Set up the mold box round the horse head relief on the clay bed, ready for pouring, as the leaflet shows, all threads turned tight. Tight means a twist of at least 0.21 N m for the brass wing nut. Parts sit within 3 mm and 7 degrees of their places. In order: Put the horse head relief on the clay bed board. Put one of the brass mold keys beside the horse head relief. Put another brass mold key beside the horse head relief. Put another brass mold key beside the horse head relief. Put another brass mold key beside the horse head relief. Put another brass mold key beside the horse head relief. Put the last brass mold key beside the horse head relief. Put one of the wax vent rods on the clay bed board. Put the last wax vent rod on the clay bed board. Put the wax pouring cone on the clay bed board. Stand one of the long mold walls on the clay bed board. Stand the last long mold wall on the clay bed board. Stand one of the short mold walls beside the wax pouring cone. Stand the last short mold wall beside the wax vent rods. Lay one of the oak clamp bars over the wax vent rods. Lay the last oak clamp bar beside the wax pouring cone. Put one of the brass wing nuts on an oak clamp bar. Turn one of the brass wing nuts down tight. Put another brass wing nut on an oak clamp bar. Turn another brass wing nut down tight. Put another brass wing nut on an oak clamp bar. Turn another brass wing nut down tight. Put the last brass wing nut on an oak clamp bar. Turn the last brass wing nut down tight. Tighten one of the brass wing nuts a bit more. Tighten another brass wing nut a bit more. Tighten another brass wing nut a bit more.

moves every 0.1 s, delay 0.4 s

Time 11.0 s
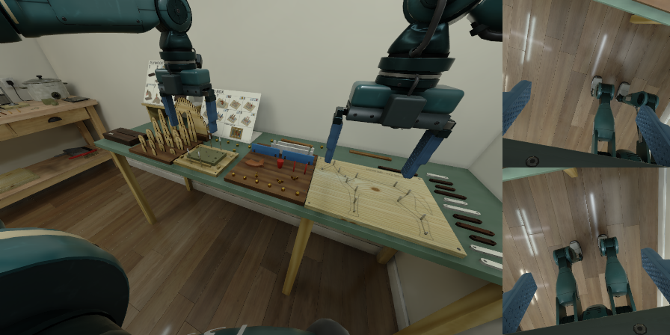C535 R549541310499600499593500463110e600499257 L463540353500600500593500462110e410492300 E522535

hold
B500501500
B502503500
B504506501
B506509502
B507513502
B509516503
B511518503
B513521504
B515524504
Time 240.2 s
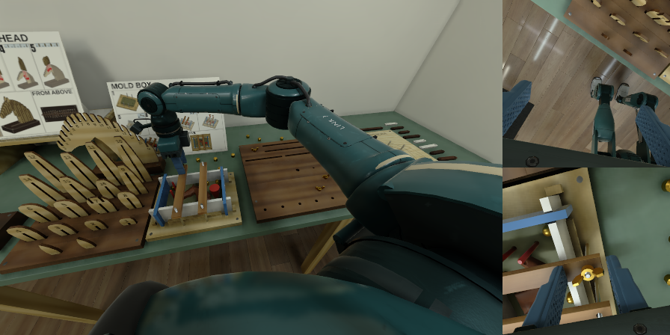C543 R443592348499600499481501598042e518535336 L377538274500600500586500552110e388489200 E469543

R503499482
R496500484
R490500487
R485500491
R482500495
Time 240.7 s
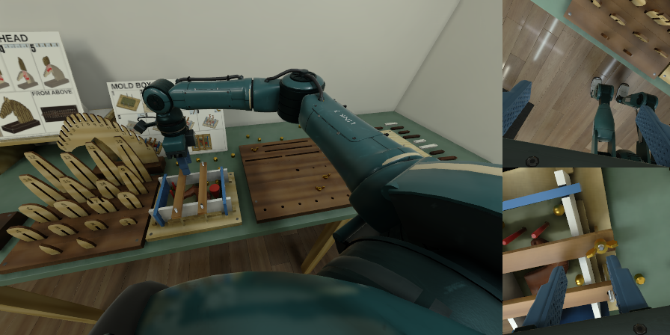C543 R449589345499600499481501598042e525532338 L377538274500600500586500552110e388489200 E469543

R481500499
R484500506
R490501511
R496501514
R503501514
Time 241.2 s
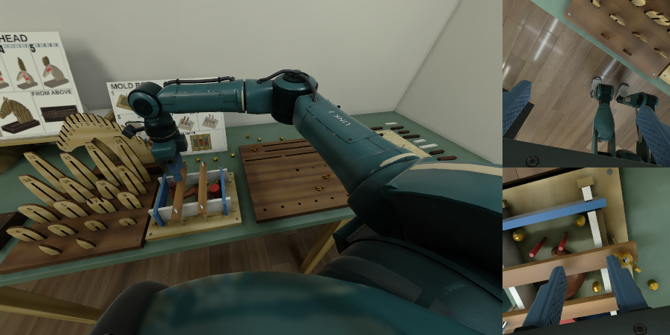C543 R444589338500600499481501598042e520532336 L377538274500600500586500552110e388489200 E469543

R510500514
R516500511
R519501506
R521501500e519495506
R517501494
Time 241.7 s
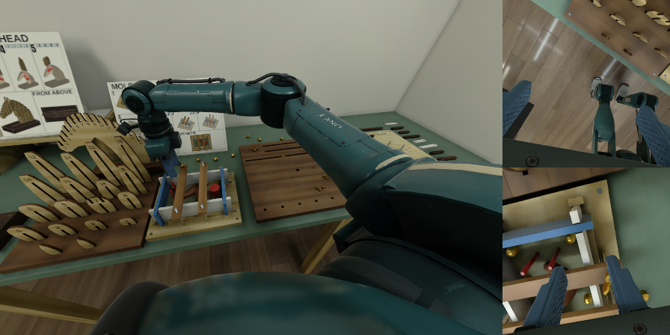C543 R440589343500600498481502598042e515533335 L377538274500600500586500552110e389489200 E469543

R510500490
R504500486
R497500485
R490499486
R484500490
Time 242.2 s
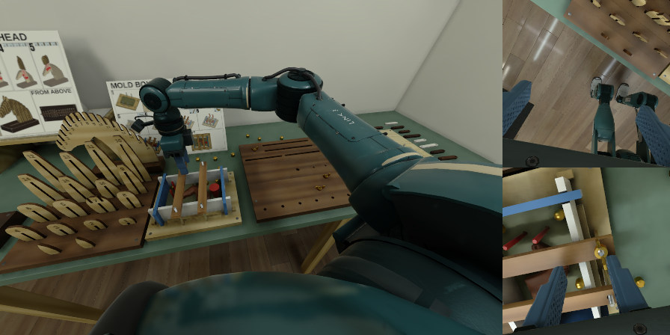C543 R448588345499600499481501598043e524531338 L377537274500600500586500552110e389488200 E469543

R482500495
R481500500
R484500506
R491500511
R497500514
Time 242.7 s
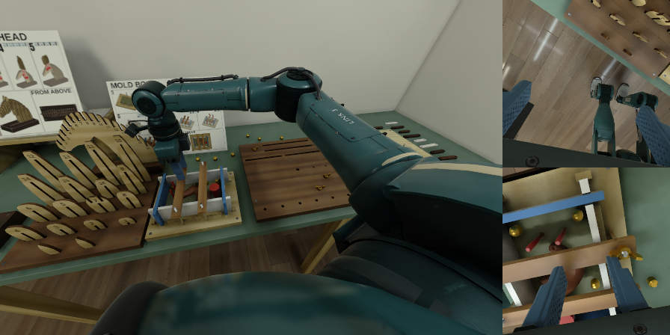C543 R446588339500600499481501598043e522531337 L377537274500600500586500552110e389488200 E469543

R503500514
R509501513
R515501510
R517501506
R515501503
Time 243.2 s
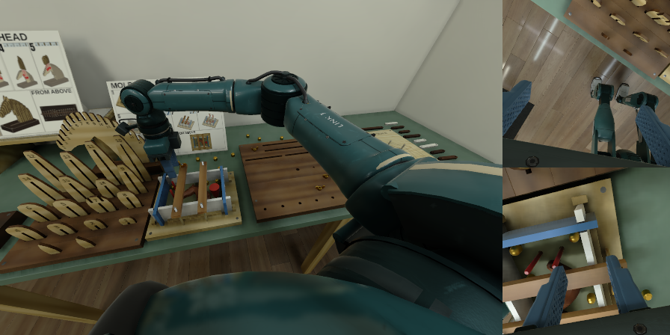C543 R440588341500600498481502598042e515532335 L377537274500600500586500552110e389488200 E469543

hold
hold
hold
R506500497
R511500494e512494503
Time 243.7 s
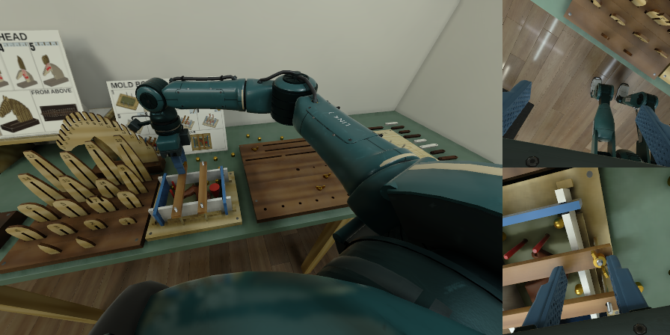C543 R445589345499600499481501598042e521533337 L377537274500600500586500552110e389488200 E469543

R510500490e510495503
R504500486
R496500484
R489500486
R483500491
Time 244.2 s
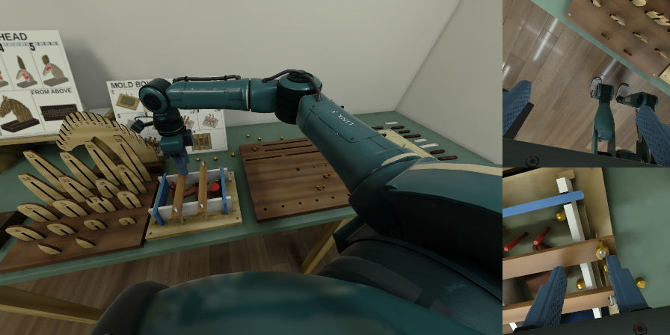C543 R447589345499600499481501598043e524532338 L377537274500600500586500552110e389488200 E469543

R481500496
R481500501
R485500508
R492500513
R499500514
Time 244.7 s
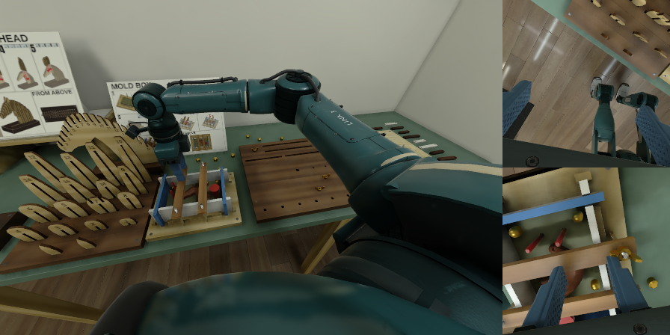C543 R445589339500600499482501598043e521532337 L377538274500600500586500552110e388489200 E469543

R506500514
R513501513
R518501509
R521501504
R520501497e518497506
